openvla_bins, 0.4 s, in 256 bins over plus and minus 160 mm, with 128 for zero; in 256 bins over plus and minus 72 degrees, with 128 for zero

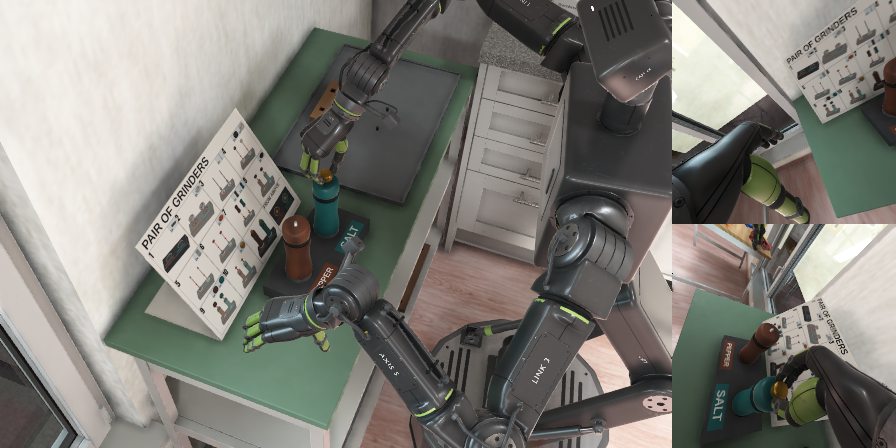R -20 -103 1472, -1 60 80, -82 45 -34, 20, tips 15 30 124, 24 65 125, 6 64 125, -9 41 57, -21 41 52. L -76 188 1203, 0 62 79, 97 18 -15, 96, tips 15 12 123, 21 -106 124, 4 -106 125, -13 -107 122, -28 -104 102. Base. Camera 2085, 0 -62 -78

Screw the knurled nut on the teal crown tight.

128 128 127 128 169 181 13 128 128 128 128 128 128 128 128 128 127 129 127 128 129 127 128 128 128 128 128 128 255 128 128 128 128 128 128 128 128 128 128 128 128 128 128 128 128 128 128
